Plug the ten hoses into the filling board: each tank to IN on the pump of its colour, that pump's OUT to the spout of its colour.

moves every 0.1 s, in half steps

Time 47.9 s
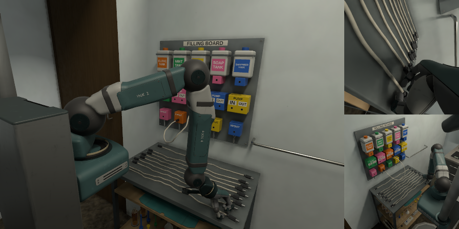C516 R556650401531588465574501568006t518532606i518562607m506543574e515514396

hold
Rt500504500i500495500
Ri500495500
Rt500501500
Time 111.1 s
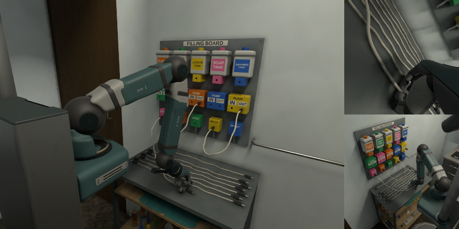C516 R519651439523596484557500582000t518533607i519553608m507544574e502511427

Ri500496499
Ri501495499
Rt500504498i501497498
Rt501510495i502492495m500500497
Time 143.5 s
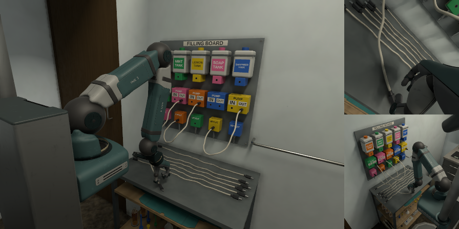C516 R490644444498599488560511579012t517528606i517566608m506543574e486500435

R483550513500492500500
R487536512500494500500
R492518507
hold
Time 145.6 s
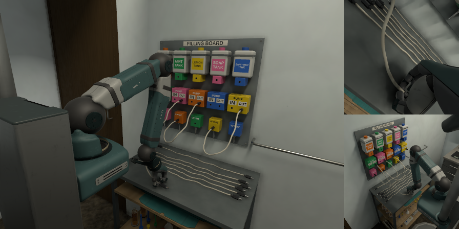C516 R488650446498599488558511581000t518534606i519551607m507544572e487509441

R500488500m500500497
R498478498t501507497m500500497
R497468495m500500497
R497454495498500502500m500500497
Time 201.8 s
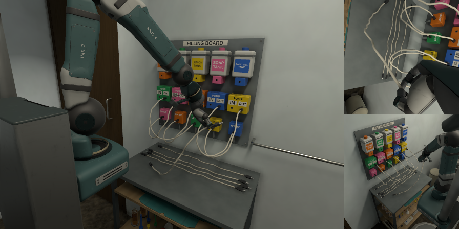C516 R537563420563569463503545589000t518540606i519555608m507545563e443459385

R472426537488466491500
R473428539488466491500
R480436545487466493500
R491448553487466495500t502514491i503487492
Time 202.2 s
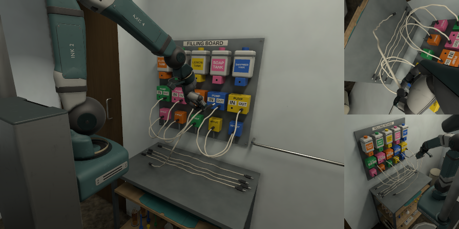C516 R532549429575562475484553583000t518540606i519555608m507545563e433459380

R504464566486466499500t501512493i502489493
R516478579485468503500t501508496i502492496m500501499
R530494590482470506500
R536508598482470508500t500509495i500491495
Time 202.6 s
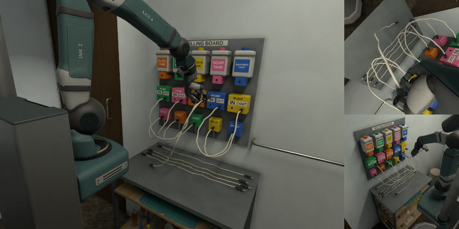C516 R535543442578560485468561572000t519540606i520555608m507545562e441459385

R537518602484472509500t500508495i500492495m500500501
R533524601483476511500t500506496i500494496m500499503
R528534600483480513500t501507496i501493496
R522544599483482515500i501494497m500499503
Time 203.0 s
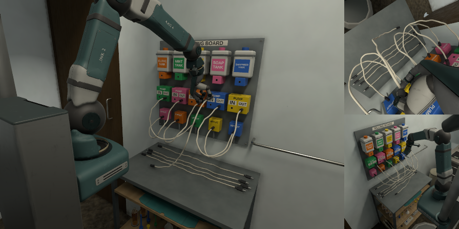C516 R543548465575566491448566555000t518539606i519555608m507545564e458464401

R516550596482484517500t500504498i500496498m500499503
R513552593482488517500m500499504
R509548582484490515500
R508540565487492512500i501496498m500500502
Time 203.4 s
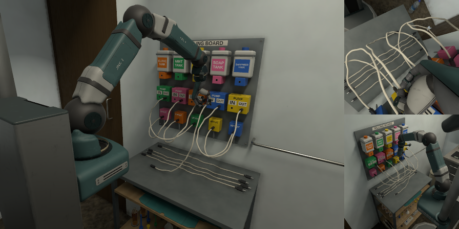C516 R546559484567573489436565541000t518539606i519556608m507543568e472476419

R505522536t501505497i501495497
hold
R498498500t501506497i501494497
Rm500500499
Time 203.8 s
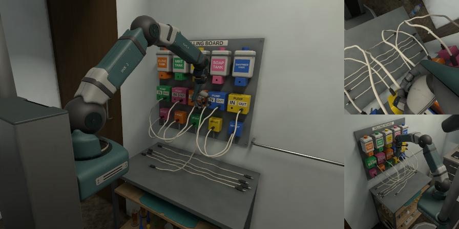C516 R546562488565575488433564538000t518539606i519556608m507543569e475481424

Rt501507496i502493496m500500497
Rt501508496
Ri501493496m500500497
Rm500501497
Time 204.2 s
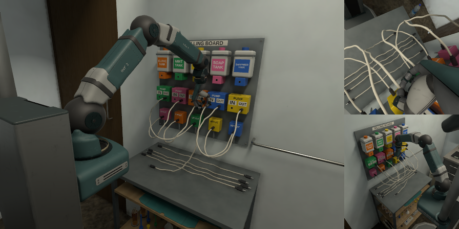C516 R546562488566575488433564538000t518539606i520556608m507544566e475480424

hold
hold
Rm500501499
hold
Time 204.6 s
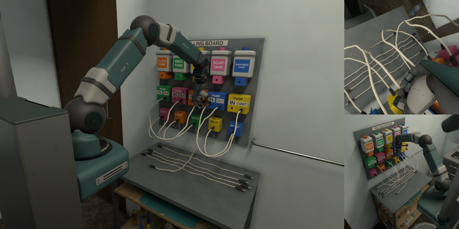C516 R546562489566575488433564538000t518540606i519556608m507545563e475480424

hold
R504506501
R508512502
R507510504
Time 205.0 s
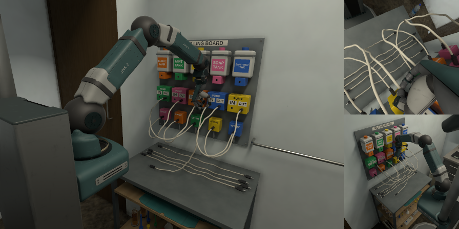C516 R547563489566575488433564538000t518540606i519556608m507545563e476481424

R505504505
R503500507
R505500507
R506500510
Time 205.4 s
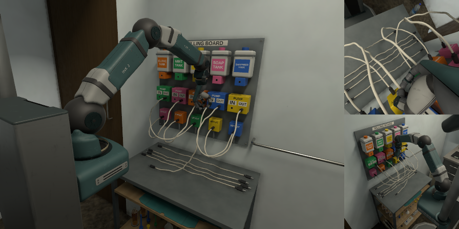C516 R548564490566575488433564538000t518540606i519556608m507545563e477483425

R506500510
R505498507
hold
Ri502492496
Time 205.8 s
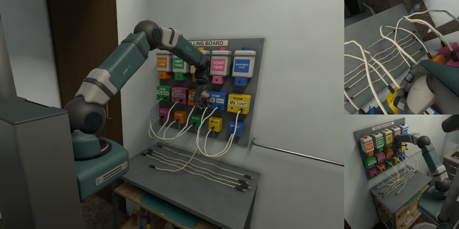C516 R549564491566575488433564538000t518540606i519556608m507545563e477484426

Rt501510494i502491495
Rt501511493i502489494
Rt501510495i501490495
Rt501511494i501489494
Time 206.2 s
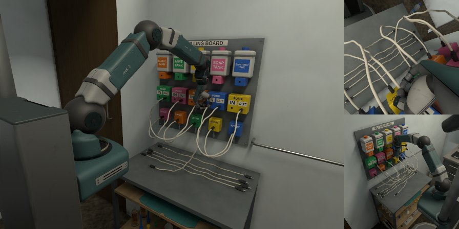C516 R549564491566575488433564538000t518540606i519555608m507545563e477484426

Ri502490494
Rt500507496i499493496m500500499
hold
hold
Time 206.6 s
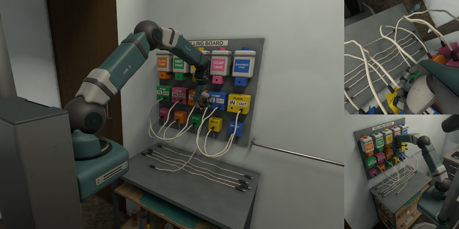C516 R549564491566575488433564538000t518540607i520555608m507545562e477484426

Rt501509495i500492495
Rt502510494i502491494m500500501
Rt502511494i502490494
Rt502513493i502488493
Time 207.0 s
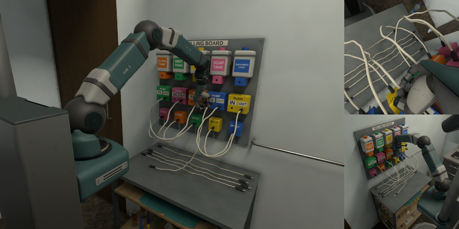C516 R549564491566575488433564538000t518540606i520555608m507545563e477484426

Rt501509495i501492495m500500499
Rt502510495i502491495
Rt502511494i502489494
Rt501507496i500493496
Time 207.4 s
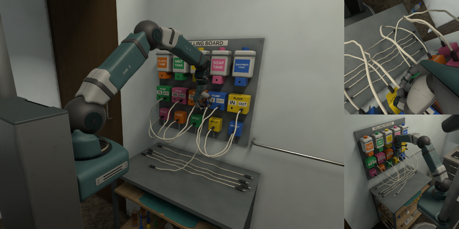C516 R549564491566575488433564538000t518540606i519555608m507545562e477484426

Rt501508496i501492496m500500501
Rt502510495i502491495
Rt502511494i502490494
Rt502513492i502488492
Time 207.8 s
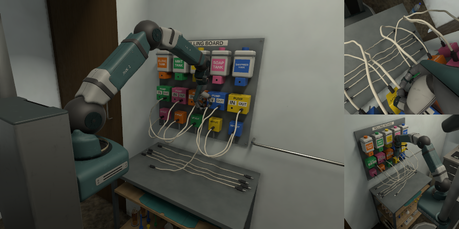C516 R549564491566575488433564538000t518540606i520555608m507545563e477484426

hold
Rt501508495i500492495m500500499
Rt501509495
Rt502510494i502490494
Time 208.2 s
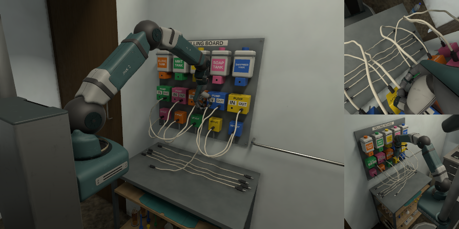C516 R549564491566575488433564538000t518540606i520555608m507545562e477484426

Rt501509495i501492495
Rt501510494i501490494m500500501
Rt501508496i500493496
Rt500507496
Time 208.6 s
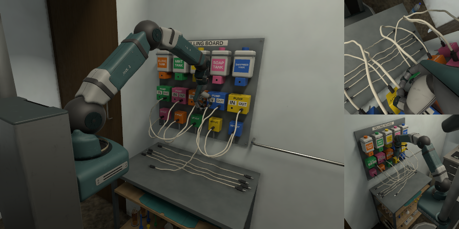C516 R549564491566575488433564538000t518539606i521555608m507545563e477484426

hold
Rt501509495i501492495
Rt502511494i502490494
Rt502512493i502489493
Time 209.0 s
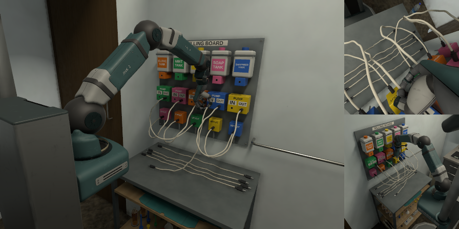C516 R549564491566575488433564538000t517539606i519555608m507545563e477484426

Rt502514492i503488493
hold
Rt501509495i500491495m500500499
hold
